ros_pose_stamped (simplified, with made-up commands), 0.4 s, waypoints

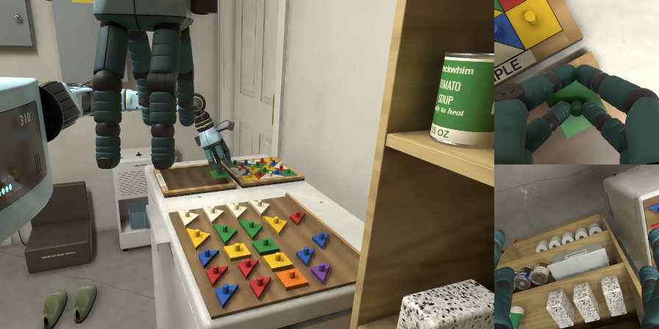R 406 -266 399, 0 0 -100, 0 100 0, 112, tips 19 -66 131, 19 66 131, -19 66 131, -19 -66 131. L 440 573 74, 42 -7 -90, -16 -99 0, 0, tips 19 6 130, 19 -7 130, -19 -12 131, -19 12 131. Base. Camera 474 -575 473, 4 95 -32, 100 -3 2
right_pose: {position: {x: 0.4059, y: -0.2660, z: 0.3987}, orientation: {x: -0.001, y: -1.000, z: 0.000, w: 0.001}}
right_gripper: {position: 0.1117}
right_thumb: {thumb_x: 0.0186, thumb_y: -0.0658, thumb_z: 0.1312}
right_index: {index_x: 0.0186, index_y: 0.0657, index_z: 0.1312}
right_middle: {middle_x: -0.0186, middle_y: 0.0657, middle_z: 0.1312}
right_ring: {ring_x: -0.0186, ring_y: -0.0657, ring_z: 0.1312}
left_pose: {position: {x: 0.4396, y: 0.5733, z: 0.0737}, orientation: {x: 0.973, y: -0.080, z: 0.218, w: 0.019}}
left_gripper: {position: 0.0000}
left_thumb: {thumb_x: 0.0186, thumb_y: 0.0059, thumb_z: 0.1305}
left_index: {index_x: 0.0186, index_y: -0.0073, index_z: 0.1305}
left_middle: {middle_x: -0.0186, middle_y: -0.0120, middle_z: 0.1309}
left_ring: {ring_x: -0.0186, ring_y: 0.0123, ring_z: 0.1313}
base: {forward: 0.0000, left: 0.0000, turn_left: 0.000}

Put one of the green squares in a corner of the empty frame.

right_pose: {position: {x: 0.4057, y: -0.2659, z: 0.3987}, orientation: {x: 0.000, y: -1.000, z: 0.000, w: 0.000}}
left_pose: {position: {x: 0.4396, y: 0.5746, z: 0.0547}, orientation: {x: 0.973, y: -0.080, z: 0.218, w: 0.019}}
left_gripper: {position: 0.0004}
left_thumb: {thumb_x: 0.0186, thumb_y: 0.0041, thumb_z: 0.1299}
left_index: {index_x: 0.0186, index_y: -0.0041, index_z: 0.1293}
left_middle: {middle_x: -0.0186, middle_y: -0.0068, middle_z: 0.1289}
left_ring: {ring_x: -0.0186, ring_y: 0.0057, ring_z: 0.1290}
base: {forward: -0.0001, left: 0.0002, turn_left: 0.000}
